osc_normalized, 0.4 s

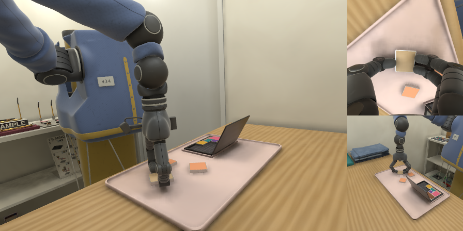R 624 -88 13, -1 0 -100, -92 39 1, 39, tips 0 -32 159, 15 30 160, -15 30 160. Camera 1055 -328 260, -81 55 -18, 57 82 -7

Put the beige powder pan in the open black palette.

[0.000, 0.007, 0.062, 0.000, 0.000, 0.000, 0.68, 0.000, 0.000, 0.000, 0.000, -0.003, -0.008, 0.000, -0.006, -0.009]
